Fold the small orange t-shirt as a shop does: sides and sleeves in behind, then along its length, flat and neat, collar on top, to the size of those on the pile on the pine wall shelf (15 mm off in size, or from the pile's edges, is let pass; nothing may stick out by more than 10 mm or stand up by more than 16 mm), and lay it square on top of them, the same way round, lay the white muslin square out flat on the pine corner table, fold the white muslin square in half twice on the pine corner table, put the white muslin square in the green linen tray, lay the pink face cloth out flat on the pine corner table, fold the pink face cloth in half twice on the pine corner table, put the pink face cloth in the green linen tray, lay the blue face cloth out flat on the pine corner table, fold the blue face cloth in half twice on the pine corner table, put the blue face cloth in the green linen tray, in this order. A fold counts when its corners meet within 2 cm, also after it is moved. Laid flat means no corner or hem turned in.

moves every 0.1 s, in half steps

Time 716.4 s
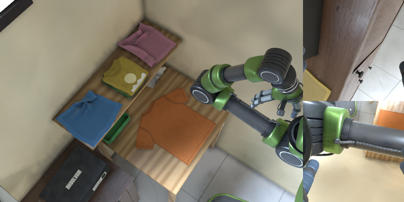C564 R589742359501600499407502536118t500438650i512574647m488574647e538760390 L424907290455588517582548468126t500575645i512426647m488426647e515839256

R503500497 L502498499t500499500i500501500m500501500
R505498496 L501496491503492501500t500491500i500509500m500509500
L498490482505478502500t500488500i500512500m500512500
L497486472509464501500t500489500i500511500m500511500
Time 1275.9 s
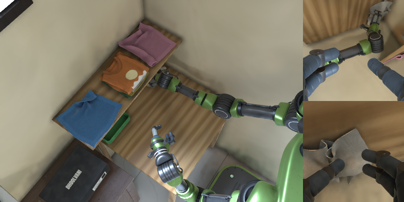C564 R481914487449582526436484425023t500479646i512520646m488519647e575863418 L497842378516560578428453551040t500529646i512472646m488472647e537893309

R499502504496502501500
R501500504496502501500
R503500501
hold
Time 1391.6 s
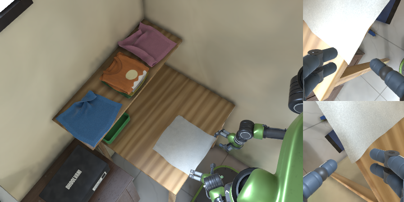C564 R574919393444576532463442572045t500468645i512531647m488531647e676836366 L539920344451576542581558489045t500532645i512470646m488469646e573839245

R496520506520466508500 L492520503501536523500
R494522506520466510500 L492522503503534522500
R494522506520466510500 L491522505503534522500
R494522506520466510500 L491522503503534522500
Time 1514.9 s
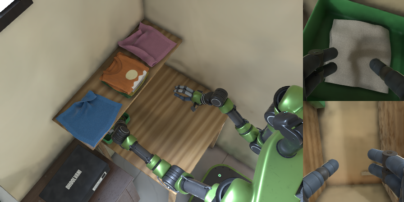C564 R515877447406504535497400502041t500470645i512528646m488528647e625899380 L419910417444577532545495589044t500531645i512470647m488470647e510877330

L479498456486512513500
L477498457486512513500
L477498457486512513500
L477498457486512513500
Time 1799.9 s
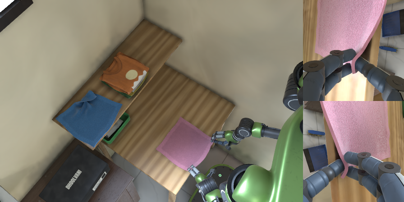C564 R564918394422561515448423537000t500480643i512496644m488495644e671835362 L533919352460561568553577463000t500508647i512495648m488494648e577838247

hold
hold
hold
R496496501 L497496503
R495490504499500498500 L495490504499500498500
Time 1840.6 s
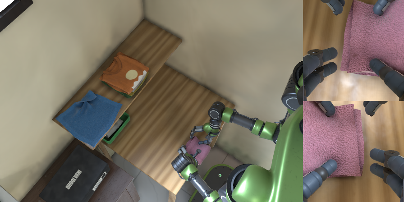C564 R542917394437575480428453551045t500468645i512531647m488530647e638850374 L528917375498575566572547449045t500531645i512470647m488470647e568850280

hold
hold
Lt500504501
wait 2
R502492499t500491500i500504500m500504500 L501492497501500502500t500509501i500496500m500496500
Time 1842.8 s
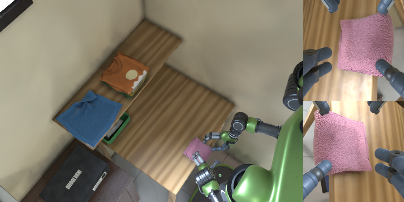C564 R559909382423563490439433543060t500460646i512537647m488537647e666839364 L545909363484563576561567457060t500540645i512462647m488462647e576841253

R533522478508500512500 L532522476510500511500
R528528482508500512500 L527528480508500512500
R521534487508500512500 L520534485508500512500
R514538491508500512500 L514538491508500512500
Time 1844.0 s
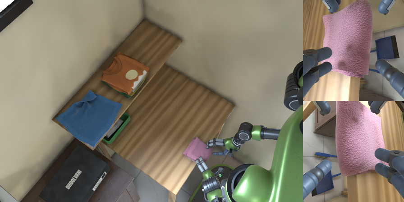C564 R562922380416555494448423537060t500460646i512537647m488537647e672836367 L548922360478554581552577463060t500540645i512462647m488462647e568839247

hold
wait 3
R498500501 L498502501
R499502503
hold
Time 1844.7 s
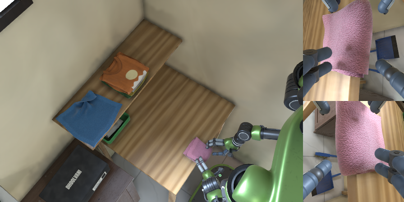C564 R562923380416555494447423537060t500460646i512537647m488537647e671837367 L548923360478554581552577463060t500540645i512462647m488462647e569839247

hold
hold
hold
R497502499501500502500 L500504500501500502500
R495506498501500504500 L498506501501500504500
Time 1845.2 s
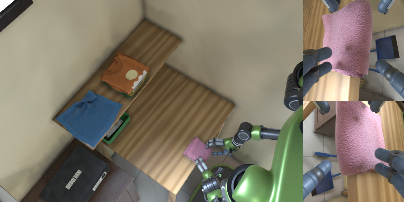C564 R562923380416554495448423537060t500460646i512537647m488537647e671837367 L548923360477554581552577463060t500540645i512462647m488462647e569839247

R494508496502500506500 L498508501
R493508498504500505500 L496508501504500505500
R489506504505500509500 L491506505504500507500
R484502510508500510500 L485502511508500510500
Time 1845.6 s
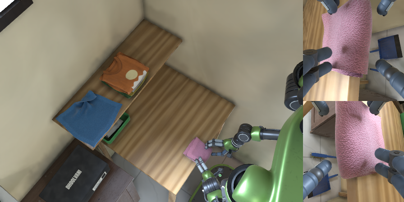C564 R561924380414551496451421535060t500460646i512537647m488537647e671837369 L547924361476552582550579465060t500540645i512462647m488462647e568839247

R479500513508500512500 L480498515508500512500
R478496516508500512500 L478496516508500512500
R483488512508500510500 L481490513508500510500
R490482508507500508500 L488482508507500508500
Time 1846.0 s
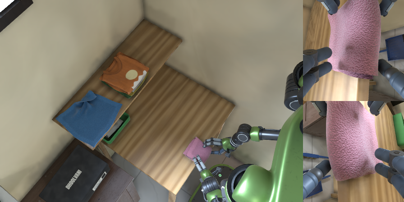C564 R558923382411546498455416532060t500460646i512537647m488537647e670838369 L544923363473547584545584468060t500540645i512462647m488462647e568840249

R493476504504500507500 L493476504504500507500
R497472503504500505500 L497472503504500507500
R497472503504500505500 L497472503504500505500
R498474501504500505500 L496472501504500505500
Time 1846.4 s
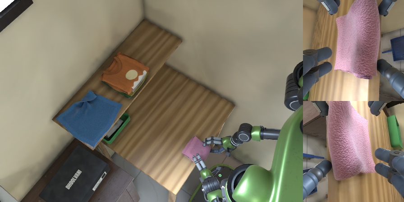C564 R557919383410544499458414530060t500460646i512537647m488537647e671837369 L543919364472544585542586470060t500540645i512462647m488462647e568839247

R496480501
L498490501
hold
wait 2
R502502499t500504500i500496500m500496500 L502502499t500496500i500504500m500504500
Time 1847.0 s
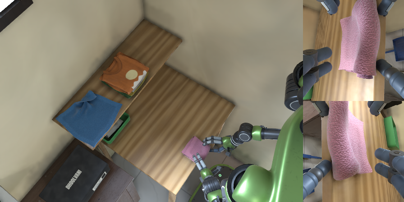C564 R557917383409542499459413529060t500460646i512537647m488537647e672836369 L543917364471543586541586471060t500540645i512462647m488462647e568839246

R502504499t500505500i500495500m500495500 L502504499t500495500i500505500m500505500
R504506499t500505500i500495500 L503506497m500505500
R504506499t500505500i500495500m500495500 L503506497t500495500i500505500m500505500
R503508497t500505500i500495500m500495500 L503506497t500495500i500505500m500505500
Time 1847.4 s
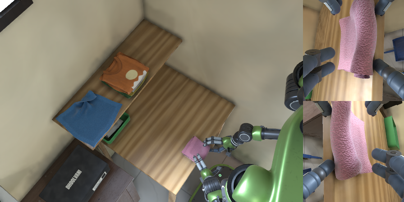C564 R557918383409542499459413529050t500465646i512533647m488533647e673836369 L543918364471543586541586471051t500535645i512467647m488467647e568839246

R503508497t500505500i500495500m500495500 L504506499i500505500m500505500
R503508497t500505500i500495500m500495500 L504508499t500495500i500505500m500505500
R504506499t500505500i500495500m500495500 L504508499t500496500i500505500m500505500
R504506499t500505500i500495500m500495500 L503508497t500496500i500505500m500505500
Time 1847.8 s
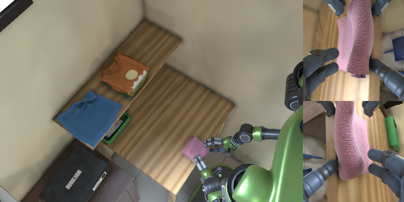C564 R557919382409542499459413529039t500471646i512527647m488527647e673836370 L544919363471543586541587471040t500530645i512472647m488473647e567839246

R503506497t500505500i500495500m500495500 L503506497t500496500i500505500m500505500
R503508497t500505500i500495500m500495500 L503506497t500496500i500505500m500505500
R503508497t500505500i500495500m500495500 L503506497t500496500i500505500m500505500
R504508499t500505500i500495500m500495500 L504508499t500496500i500505500m500505500
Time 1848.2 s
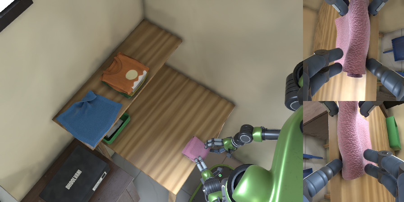C564 R558920382409542499459413529028t500477646i512522647m488522647e673836371 L544920363471543586541586471030t500525645i512478647m488478647e566839246

R504506499t500506500i500495500m500495500 L504508499t500496500i500505500m500505500
R504506499t500506500i500495500m500495500 L504508499t500496500i500505500m500506500
R503506497t500506500i500495500m500495500 L503506497t500496500i500505500m500506500
R503508497t500506500i500494500m500494500 L503506497t500496500i500505500m500506500
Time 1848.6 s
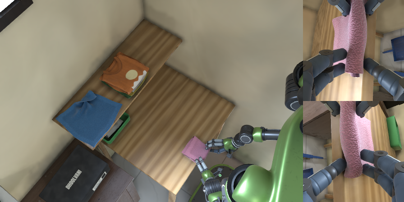C564 R559921381409542499459413529017t500482646i512517647m488517647e673836371 L545921362471543586541586471020t500521645i512484647m488484647e565839246

R503508497t500506500i500494500m500494500 L503506497t500496500i500505500m500506500
R504508499t500507499i500494499m500494499 L503508497t500496500i500505500m500506500
R504506499t500508499i500494499m500493499 L504508499t500495500i500506500m500506500
R502504499t500503499i500494500m500493499 Lt500495500i500506500m500507499
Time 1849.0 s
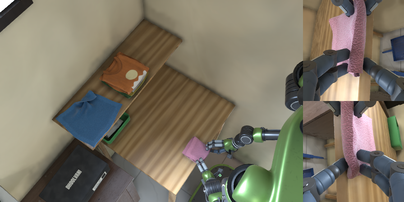C564 R559922381409542499459413529011t500486647i512512647m488514648e673836372 L545922362471543586541587471012t500518646i512488647m488489648e564839246

Rm500493499 Lt500494500i500506500m500507499
R500502500i500493499m500497498 Lt500498499i500507499m500508499
Ri500492498 Li500508499m500508499
Ri500492499m500499499 Li500508499m500503499
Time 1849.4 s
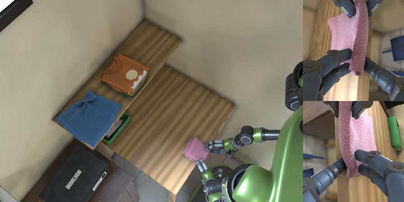C564 R559922381409542499459413529011t500484647i512509648m488513647e673836372 L546922362471543586541587471010t500519647i512492648m488492649e564839246

Rt500505498i500497499m500497499 Li500508499m500502498
Rt500510496i500494497m500493498 Lt500492497i500506497m500508496
Rt500515494i500490495m500489496 Lt500487495i500508495m500512495
Rt500518492i500487494m500487495 Lt500483493i500511493m500515493
Lm500514494
Lm500514494
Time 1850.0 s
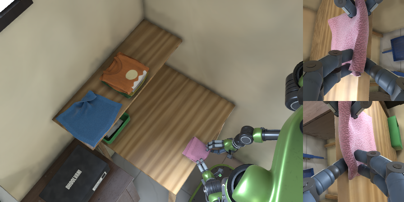C564 R559922381409542499459413529008t500486646i512509647m488512647e673836372 L546922362471542586541587471007t500518645i512494647m488493647e564839246

L499500498
Li500512495
hold
R500498500
R498492501 L498492501
R499482503 L496484501
R497476503 L496476501
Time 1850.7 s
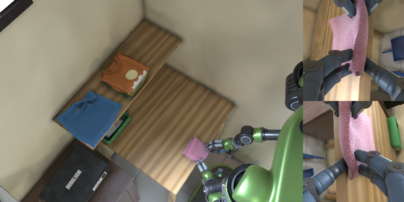C564 R559922381409542499459413529008t500486646i512509647m488512647e673836372 L545921362471542586541587471007t500517645i512493647m488494647e564839246

R495472504 L495472504
R493470504 L493468504
R492468507 L492466507
R490464508 L488464508
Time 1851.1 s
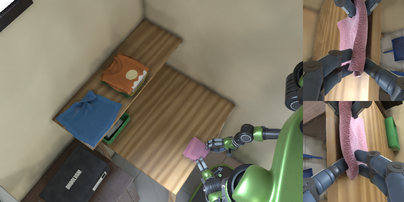C564 R558918382409542499459413529007t500486646i512509647m488511647e674835370 L545918363471543586541586471006t500517645i512493647m488494647e566838245

R487462511 L487462511
R483460512 L483460512
R480458515 L479458513
R476456517 L477458514501500502500
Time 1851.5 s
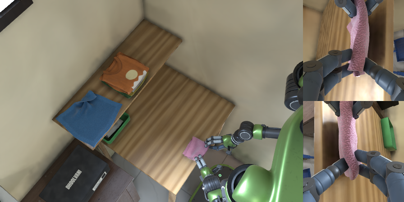C564 R556911383409542499459413529007t500486646i512509647m488511647e674835368 L542911364471543586541586471006t500517645i512493647m488494647e569838245

R476458517 L476458517
R472460518501500502500 L472460518
R473462520 L470462519501500502500
R469464521503500501500 L467464520
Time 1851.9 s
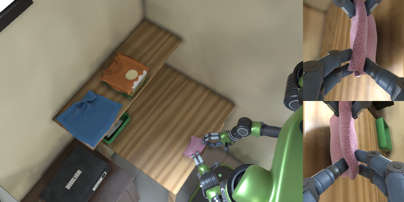C564 R552905386409542499460413529007t500486646i512509647m488511647e672836366 L538905367471542586540587471006t500517645i512493647m488494647e573838247

R467464522503500503500 L465464520503500503500
R465466522 L465466520
R465466522 L465466520503500503500
R463466523501500504500 L463466521
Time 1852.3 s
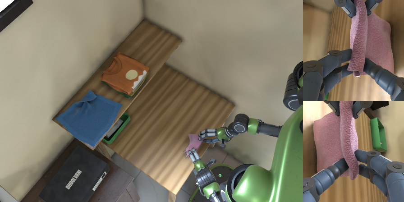C564 R546899389409541500461412528007t500486646i512509648m488511647e668838365 L533899370470541586539588472006t500517645i512493647m488494647e577840251

R459464522 L459464522501500504500
R453464524503500503500 L453464522501500504500
R447462524504500505500 L447462524504500505500
R441462526504500505500 L441462526504498505500
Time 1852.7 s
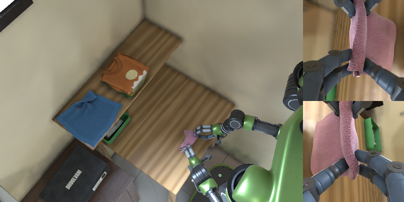C564 R539894393408539500462411527007t500486646i512509648m488511647e663841366 L526893374470539587538589473006t500517645i512493647m488494647e579842257

R438460528504500505500 L437460526504498505500
R436460528504500505500 L433460527504500505500
R433460527504500505500 L433460527504500505500
R433462527504500505500 L433462527504500505500
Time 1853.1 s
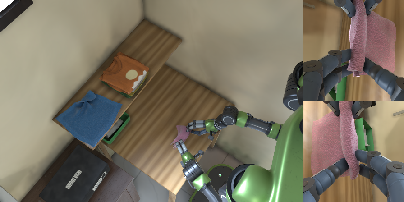C564 R529887397407537501465410525007t500486646i512509648m488511647e655845370 L516887378469537588536590475006t500517645i512493648m488494647e579845265

R433462527504500505500 L431462526503500508500
R433466527504500505500 L431466526t500486495
R431468528504500505500 L429468526502500506500
R429472528504500505500 L429472526504500505500
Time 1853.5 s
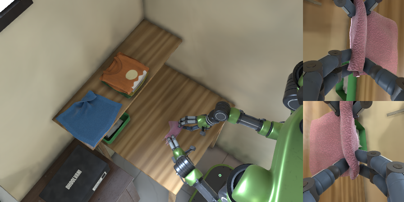C564 R518882402406534501467408523007t500486646i512509648m488511647e645848373 L505882383468535588533591476006t500517645i512493648m488494647e575848274

R429474528 L429474526504500505500
R429476528504500505500 L429476526504500505500
R429476528 L429476526
R429476526504500505500 L429476526502500506500
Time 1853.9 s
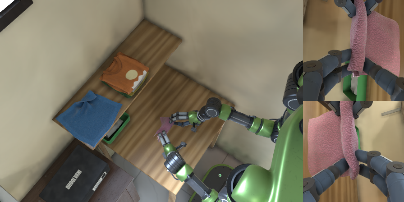C564 R507878406405532502469407522007t500486646i512509648m488511647e635851378 L494878387467532589531593478006t500517645i512493648m488494647e569850282

R429476526 L429476526504498505500
R431476526504502505500 L429476526504498505500
R435476526 L432476525
R453482518503500503500 L451482517501500504500
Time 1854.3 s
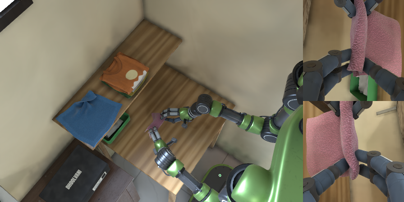C564 R496875410405530503472406521007t500486646i512509648m488511647e624852382 L482875392466530589529594480006t500517645i512493648m488494647e561852290

R474488511
hold
hold
hold
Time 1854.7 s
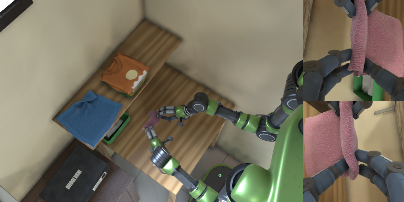C564 R492874412404529503472406520007t500486646i512509648m488511647e621852383 L479874393466529589528594480006t500517645i512493648m488494647e559852292

hold
hold
hold
hold
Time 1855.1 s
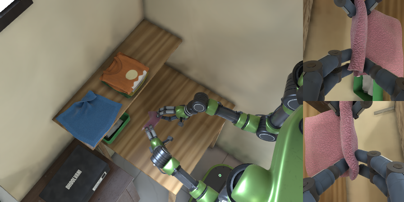C564 R492874412404529503472406520007t500486646i512509648m488511647e621852383 L479874393466529589528594480006t500517645i512493648m488494647e559852292

R502498499
hold
hold
hold
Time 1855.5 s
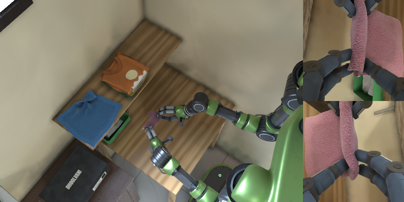C564 R492874412404529503472406520007t500486646i512509648m488511647e621852383 L479873393466529589528594480006t500517645i512493648m488494647e559852292

hold
hold
hold
hold
